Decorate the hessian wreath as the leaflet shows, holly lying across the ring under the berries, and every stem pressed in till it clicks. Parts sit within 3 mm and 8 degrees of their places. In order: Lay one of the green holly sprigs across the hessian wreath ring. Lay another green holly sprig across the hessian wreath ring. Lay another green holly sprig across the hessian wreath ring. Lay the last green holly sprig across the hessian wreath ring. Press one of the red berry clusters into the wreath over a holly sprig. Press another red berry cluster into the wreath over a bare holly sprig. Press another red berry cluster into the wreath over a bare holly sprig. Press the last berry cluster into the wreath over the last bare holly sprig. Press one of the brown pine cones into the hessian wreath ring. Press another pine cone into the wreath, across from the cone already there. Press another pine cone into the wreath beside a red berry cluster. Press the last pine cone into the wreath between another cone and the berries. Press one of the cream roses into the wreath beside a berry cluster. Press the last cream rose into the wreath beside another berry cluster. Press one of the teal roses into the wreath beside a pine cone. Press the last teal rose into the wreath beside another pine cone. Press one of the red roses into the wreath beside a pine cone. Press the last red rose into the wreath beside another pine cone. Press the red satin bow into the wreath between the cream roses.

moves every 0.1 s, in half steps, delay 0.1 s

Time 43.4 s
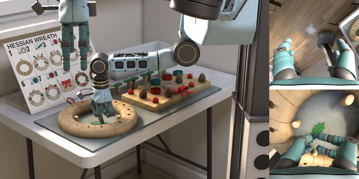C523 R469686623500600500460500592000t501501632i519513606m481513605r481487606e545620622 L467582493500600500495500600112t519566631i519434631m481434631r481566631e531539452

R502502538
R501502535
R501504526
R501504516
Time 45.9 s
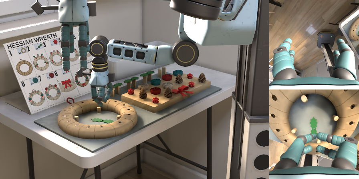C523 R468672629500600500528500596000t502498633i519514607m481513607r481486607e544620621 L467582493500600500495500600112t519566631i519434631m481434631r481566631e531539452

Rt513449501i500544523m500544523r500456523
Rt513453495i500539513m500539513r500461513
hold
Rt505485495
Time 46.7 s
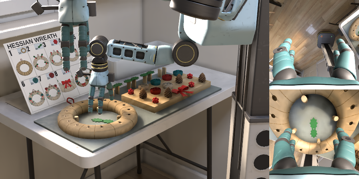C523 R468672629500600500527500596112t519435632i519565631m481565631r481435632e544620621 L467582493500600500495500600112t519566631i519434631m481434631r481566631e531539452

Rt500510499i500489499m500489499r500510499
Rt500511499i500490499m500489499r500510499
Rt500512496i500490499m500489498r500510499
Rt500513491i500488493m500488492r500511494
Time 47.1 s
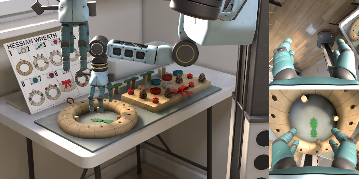C523 R468672629500600500527500596084t519451631i519551631m481550631r481449631e544620621 L467582493500600500495500600112t519566631i519434631m481434631r481566631e531539452

Rt500518483i500487488m500485486r500513488
Rt500515484i500483482m500484483r500517482
Rt500511488i500486485m500487486r500515485
Rt500504495i500490489m500491491r500511489
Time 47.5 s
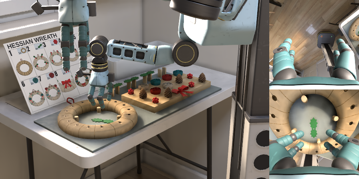C523 R468672629500600500527500596043t519472612i519531616m481530615r481469616e544620621 L467582493500600500495500600112t519566631i519434631m481434631r481566631e531539452

Rt500502498i500496495m500496496r500504495
Ri500500499m500501500r500500499
Rt500503498i500497499m500497499r500502499
Rt500501500i500499500m500500499r500500499
Rt500499500i500499499m500499499r500501499
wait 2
R504520499
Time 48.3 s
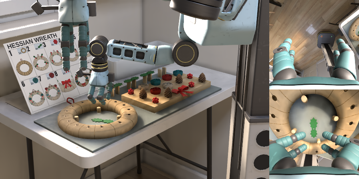C523 R468672629500600500527500596036t519474610i519526611m481526611r481474611e544620621 L467582493500600500495500600112t519566631i519434631m481434631r481566631e531539452

R504544499500498500500
R506568499
R504578499
R504576499
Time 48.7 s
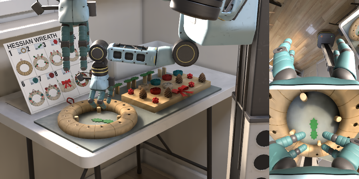C523 R468677629501600500527500596036t519474610i519526610m481526611r481474611e544620622 L467582493500600500495500600112t519566631i519434631m481434631r481566631e531539452

R502568500
R502554502
R502540502t500505499i500496499m500496498r500504498
R502526502t500511499i500490499m500490498r500510498
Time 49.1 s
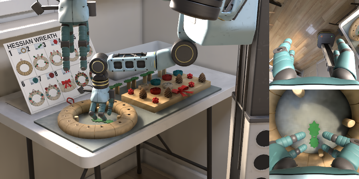C523 R469689629501600500527499596036t519474610i519526610m481526611r481474611e543620622 L467582493500600500495500600112t519566631i519434631m481434631r481566631e531539452

Ri500490499r500510499
Rt500506499i500492499m500489499r500511499
Rt500499500i500500499m500495500r500505500
Rt500501499i500498499m500499499r500501499
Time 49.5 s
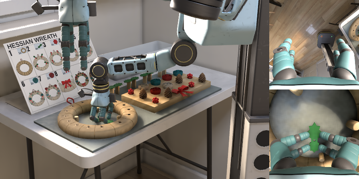C523 R469691629500600500527500596020t519483610i519519610m481518610r481482610e543620623 L467582493500600500495500600112t519566631i519434631m481434631r481566631e531539453

Rt500503498i500496497m500496497r500504497
Rt500505497i500493496m500494496r500507496
R502504502i500492496m500493496r500508496
R502502502t500505497
R502500502r500507496
R502494502
R502488502
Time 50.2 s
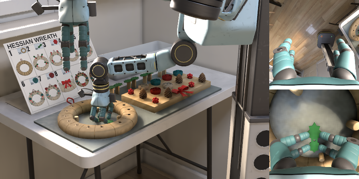C523 R469692629500600500527500596020t519483609i519519609m481518609r481482609e543620623 L467582493500600500495500600112t519566631i519434631m481434631r481566631e531539453

R502478502
R502470502
R500456502
R498436502500496500500
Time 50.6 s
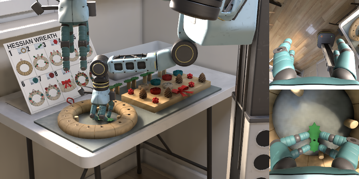C523 R469689629500600500527500596020t519483609i519519609m481518609r481482609e544620622 L467582493500600500495500600112t519566631i519434631m481434631r481566631e531539452

R485416505500494500500e489500504
R461402508500492500500e461496510
R429412514500492500500e426492517
R398438519500492500500e392482522
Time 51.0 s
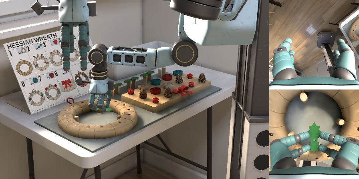C523 R467677629500600500524500597020t519483609i519519609m481518609r481483609e543620622 L467582493500600500495500600112t519566631i519434631m481434631r481566631e531539453

R384468521498492498500
R384488521498490500500
R404498519498490500500
R428502517500492502500
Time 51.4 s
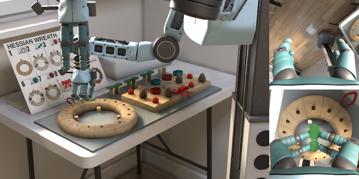C523 R447670632501600500519500598020t519483609i519519609m481518609r481483609e521615627 L467582493500600500495500600112t519566631i519434631m481434631r481566631e531539452

R455502509
R476502505
hold
R498500502
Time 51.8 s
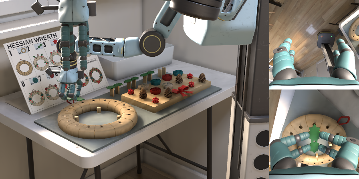C523 R440670634501600500516500599020t519483609i519519610m481517609r481483609e516612628 L467582493500600500495500600112t519566631i519434631m481434631r481566631e531539452

hold
hold
R495510503i500491495r500506497
R484522503
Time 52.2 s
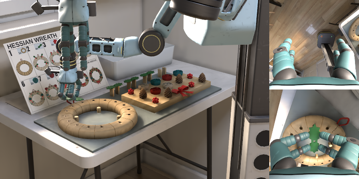C523 R439670634500600500516500599020t519483609i519519610m481517609r481483609e515612628 L467582493500600500495500600112t519566631i519434631m481434631r481566631e531539452

R476536505
R473542506
R477546507
R483544506
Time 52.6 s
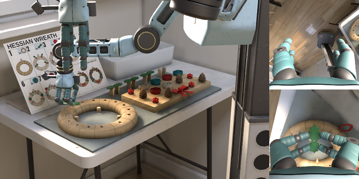C523 R435677634501600500516500599020t519483609i519519610m481517609r481483609e510609629 L467582493500600500495500600112t519566631i519434631m481434631r481566631e531539452

R491536504
R496526503t500504498i500493496m500495498r500504498
R500516502t500501499i500498498m500498499r500501499
R500508502t500499500i500501500m500501500r500499500
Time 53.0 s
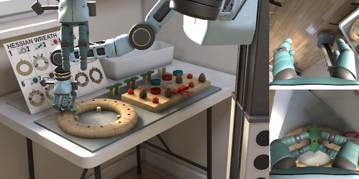C523 R433682635501600500516500599020t519483609i519519610m481517609r481483609e507607630 L467582493500600500495500600112t519566631i519434631m481434631r481566631e531539452

Rt500496500i500504500m500504500r500497500
Rt500494500i500506500m500506500r500494500
Rt500493501i500507501m500508501r500492501
Rt500495501
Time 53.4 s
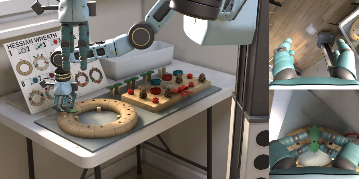C523 R433683635500600500516500599028t519478609i519523610m481521609r481479609e507607630 L467582493500600500495500600112t519566631i519434631m481434631r481566631e531539452

Ri500502501
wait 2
R502496502
R502488502
R502476502
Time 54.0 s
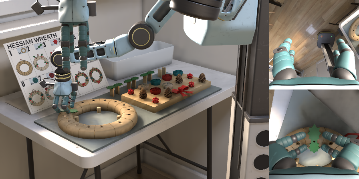C523 R433683635500600500516500599035t519474610i519526610m481526610r481475610e507607630 L467582493500600500495500600112t519566631i519434631m481434631r481566631e531539452

R507458505500494500500
R513440516500486500500
R532436538500474500500t500499501i500501500m500501501r500499501
R553446569500464500500
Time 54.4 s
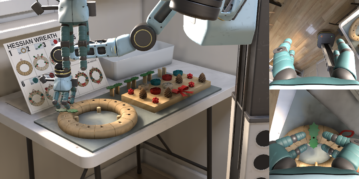C523 R434677635500600500514500599035t519474610i519526611m481526610r481475610e509609630 L467582493500600500495500600112t519566631i519434631m481434631r481566631e531539452

R574466595500456498500
R584484612500452498500
R589494619500452498500
R590500621500452498500
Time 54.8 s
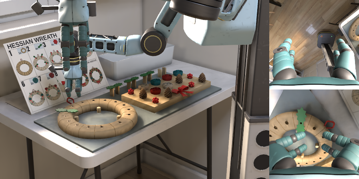C523 R443670648499600500492500600037t519473611i519526611m481527611r481474611e519614636 L467582493500600500495500600112t519566631i519434631m481434631r481566631e531539452

R590500621500452500500
R589500619500450500500
R589500619500450500500e573498579
R591500618502450498500
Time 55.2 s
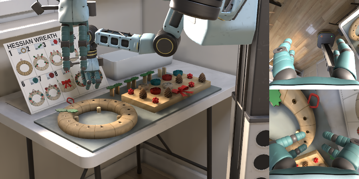C523 R457670667499600499466500594037t519473611i519526611m481527611r481474611e531618647 L467582493500600500495500600112t519566631i519434631m481434631r481566631e531539452

R586502611502452498500
R578504601500452498500
R561506581500456500500
R547508560500462500500
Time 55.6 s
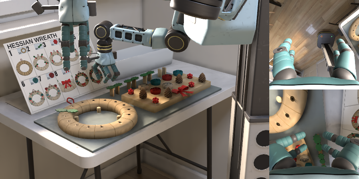C523 R470671685500600500442500581037t519473611i519526611m481527611r481474611e543616659 L467582493500600500495500600112t519566631i519434631m481434631r481566631e531539452

R530506539500474500500
hold
R508500509500494500500
hold
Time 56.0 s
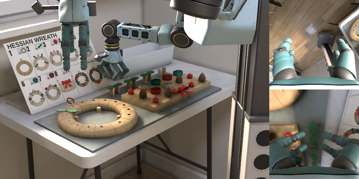C523 R476672693500600499428500570037t519473611i519526611m481527611r481474611e547614664 L467582493500600500495500600112t519566631i519434631m481434631r481566631e531539453

hold
hold
hold
R504510499
R506522499
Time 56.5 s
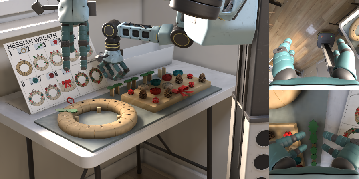C523 R477672693500600499428500569037t519473611i519526611m481527611r481474611e547614664 L467582493500600500495500600112t519566631i519434631m481434631r481566631e531539453

R506534499
R506540499
R504538499
R504534499502500500500
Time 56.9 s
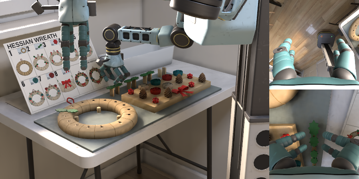C523 R477677693500600499428501569037t519473611i519526611m481527611r481474611e547614664 L467582493500600500495500600112t519566631i519434631m481434631r481566631e531539452

R502526500
R502520500t500504498i500495498m500496498r500504498
Rt500510498i500489498m500490498r500510498
R502508500t500510499
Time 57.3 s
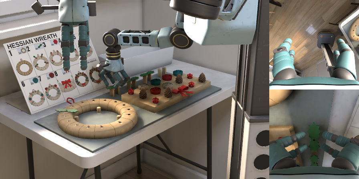C523 R477682693501600500428500569033t519475610i519524610m481525610r481475610e546615663 L467582493500600500495500600112t519566631i519434631m481434631r481566631e531539453

Rt500511499i500490499m500489499r500511499
Rt500500499i500499499m500499499r500501499
Rt500500498i500498498m500498498r500502498
Rt500500497i500497497m500497497r500502497
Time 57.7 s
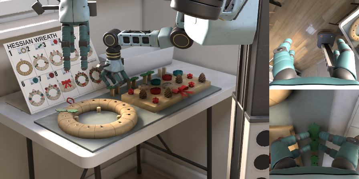C523 R477682693500600500428500569020t519482609i519518609m481519609r481482609e546615663 L467582493500600500495500600112t519566631i519434631m481434631r481566631e531539453

Rt500505498i500493497m500493497r500506497
Ri500493497m500493497r500507497
R504502499t500506498r500508497
R502500502i500492497
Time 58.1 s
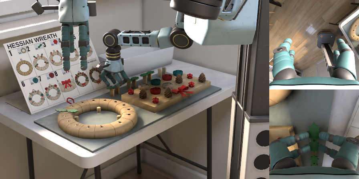C523 R477682693500600500428500569020t519482609i519518609m481518609r481482609e546615663 L467582493500600500495500600112t519566631i519434631m481434631r481566631e531539453

R502494502498498500500i500492496
R502482500500494500500m500492496
R501464494500490500500
R499442484500486500500
R494434460500482500500
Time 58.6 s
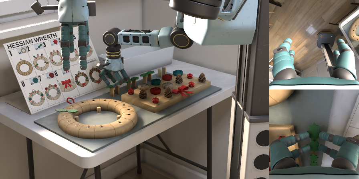C523 R477679693500600500425500567020t519482609i519518609m481518609r481482609e548614663 L467582493500600500495500600112t519566631i519434631m481434631r481566631e531539453

R485440427500480500500
R481458396500480500500
R475476377498480500500
R473490367498480500500
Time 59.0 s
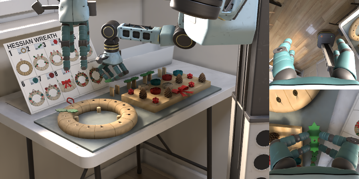C523 R475670684500600501420499559020t519482609i519518609m481518609r481482609e549615662 L467581493500600500495500600112t519566631i519434631m481434631r481566631e531539453

R473496367498480500500
R475498364498480498500
R475498366498480500500
R473498365498480500500
